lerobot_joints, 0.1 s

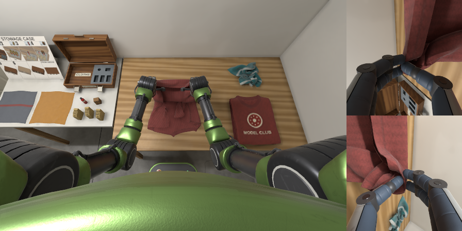R joints -13 9 81 -7 -76 11, 651 -129 191, 81 0 -58, 58 9 81, 0, tips 0 -10 146, 12 6 148, -12 7 147. L joints -13 9 81 -7 -76 10, 651 127 191, 81 -1 -58, -58 10 -81, 0, tips 0 4 141, 12 -7 144, -12 -8 145. Torso joints 841. Base. Head 0 68. Camera 92 0 1021, 37 0 -93, 0 -100 0
{"right_j1.pos": -13.1, "right_j2.pos": 9.0, "right_j3.pos": 80.7, "right_j4.pos": -6.8, "right_j5.pos": -76.2, "right_j6.pos": 10.5, "right_grip.pos": 0, "right_thumb_x.pos": 0.0, "right_thumb_y.pos": -10.0, "right_thumb_z.pos": 146.2, "right_index_x.pos": 11.5, "right_index_y.pos": 5.9, "right_index_z.pos": 147.8, "right_middle_x.pos": -11.5, "right_middle_y.pos": 7.0, "right_middle_z.pos": 147.4, "left_j1.pos": -13.0, "left_j2.pos": 9.1, "left_j3.pos": 80.7, "left_j4.pos": -6.7, "left_j5.pos": -76.1, "left_j6.pos": 9.9, "left_grip.pos": 0, "left_thumb_x.pos": 0.0, "left_thumb_y.pos": 3.6, "left_thumb_z.pos": 140.6, "left_index_x.pos": 11.5, "left_index_y.pos": -6.6, "left_index_z.pos": 144.5, "left_middle_x.pos": -11.5, "left_middle_y.pos": -7.6, "left_middle_z.pos": 144.8, "t1.pos": 841.0, "forward.pos": 0.0, "left.pos": 0.0, "turn_left.pos": 0.0, "pan.pos": -0.1, "tilt.pos": 67.9}

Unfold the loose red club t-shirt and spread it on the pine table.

{"right_j1.pos": -13.0, "right_j2.pos": 9.2, "right_j3.pos": 80.4, "right_j4.pos": -6.9, "right_j5.pos": -75.6, "right_j6.pos": 10.5, "right_grip.pos": 0, "right_thumb_x.pos": 0.0, "right_thumb_y.pos": 22.8, "right_thumb_z.pos": 125.8, "right_index_x.pos": 11.5, "right_index_y.pos": -20.2, "right_index_z.pos": 133.0, "right_middle_x.pos": -11.5, "right_middle_y.pos": -17.3, "right_middle_z.pos": 133.6, "left_j1.pos": -13.0, "left_j2.pos": 9.2, "left_j3.pos": 80.3, "left_j4.pos": -6.7, "left_j5.pos": -75.5, "left_j6.pos": 10.0, "left_grip.pos": 0, "left_thumb_x.pos": 0.0, "left_thumb_y.pos": -13.7, "left_thumb_z.pos": 130.5, "left_index_x.pos": 11.5, "left_index_y.pos": 10.3, "left_index_z.pos": 135.5, "left_middle_x.pos": -11.5, "left_middle_y.pos": 9.2, "left_middle_z.pos": 136.4, "t1.pos": 841.0, "forward.pos": 0.1, "left.pos": 0.0, "turn_left.pos": 0.0, "pan.pos": -0.1, "tilt.pos": 67.9}
